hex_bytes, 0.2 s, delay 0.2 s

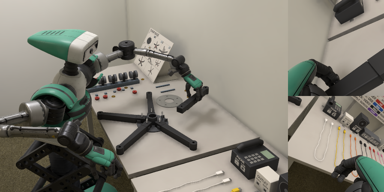R -157 773 889, 0 100 -1, 99 0 12, 50, tips 15 14 125, 24 80 126, 7 79 125, -10 40 66, -21 39 59. L 246 838 1560, 5 100 3, -78 2 63, 26, tips 15 -26 124, 23 -67 125, 7 -67 125, -10 -43 56, -22 -41 51. Base. Camera 954, -1 46 89, 100 3 0

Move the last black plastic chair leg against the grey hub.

8008008008008008007958008008008008008008008008008008008008008008008D08667E38197F0A00E3B8017F37FD8008008007F380E7FE800800800800800800800800800
